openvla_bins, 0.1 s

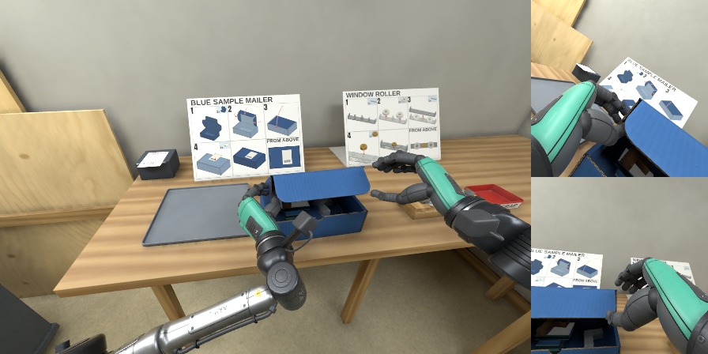R 237 4 427, -50 6 86, 23 -95 20, 44, tips 15 17 125, 21 76 126, 3 76 125, -13 76 122, -27 79 110. L 7 37 491, 32 -37 87, 89 43 -15, 5, tips 16 -35 124, 25 -58 126, 6 -53 124, -10 -43 56, -22 -42 51. Base. Head 5 24. Camera 423, -1 -84 -54

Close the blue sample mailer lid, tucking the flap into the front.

121 125 126 129 131 115 118 128 128 128 128 128 128 128 128 128 128 128 128 128 128 128 128 128 128 128 128 128 0 128 128 128 128 128 128 128 128 128 128 128 128 128 128 128 128 128 128 128 128
